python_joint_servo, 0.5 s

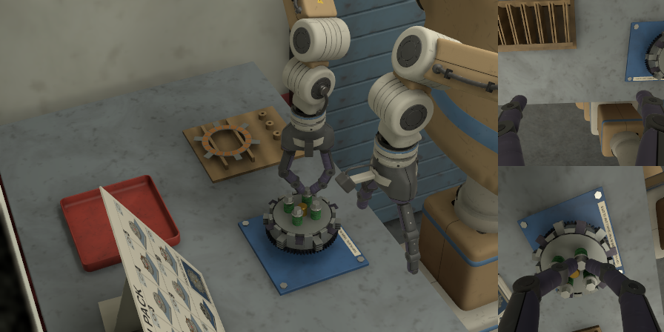R joints 117 3 -121 106 -55 18 34, 347 -96 126, -1 0 -100, -92 39 1, 7, tips 0 -11 146, 0 12 147. L joints 130 21 -110 112 -71 32 -90, 347 171 249, 0 0 -100, 0 -100 0, 126, tips 0 75 146, 0 -74 147. Torso joints 502. Base. Camera 862 920 1128, -28 -71 -64, -92 39 -3
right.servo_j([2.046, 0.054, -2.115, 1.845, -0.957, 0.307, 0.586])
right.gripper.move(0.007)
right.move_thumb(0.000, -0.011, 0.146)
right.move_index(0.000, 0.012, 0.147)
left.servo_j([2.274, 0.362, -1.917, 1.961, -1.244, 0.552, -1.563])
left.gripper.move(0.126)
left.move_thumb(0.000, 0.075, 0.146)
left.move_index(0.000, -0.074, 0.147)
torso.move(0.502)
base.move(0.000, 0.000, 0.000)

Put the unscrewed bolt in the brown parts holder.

right.servo_j([2.146, -0.007, -2.258, 1.872, -0.767, 0.344, -0.533])
right.gripper.move(0.000)
right.move_thumb(0.000, 0.006, 0.138)
right.move_index(0.000, -0.012, 0.134)
left.servo_j([2.273, 0.362, -1.918, 1.962, -1.243, 0.550, -1.562])
